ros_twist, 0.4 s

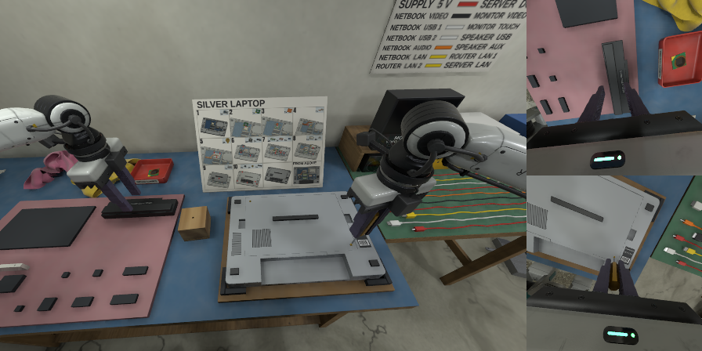R 374 -223 939, 0 0 -100, 26 -96 0, 17. L 490 376 902, 0 0 -100, 100 5 0, 46. Base. Head 0 45. Camera 151 0 1335, 71 0 -71, 0 -100 0

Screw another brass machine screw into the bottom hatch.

right_twist: {linear: {x: 0.000, y: 0.002, z: -0.014}, angular: {x: -0.02, y: 0.01, z: 1.37}}
right_gripper: {position: 0.000}
left_twist: {linear: {x: 0.000, y: 0.000, z: 0.000}, angular: {x: 0.00, y: 0.00, z: 0.00}}
left_gripper: {position: 0.046}
cmd_vel: {linear: {x: 0.000, y: 0.000}, angular: {z: 0.000}}
head: {pan: 0.00, tilt: 0.00}
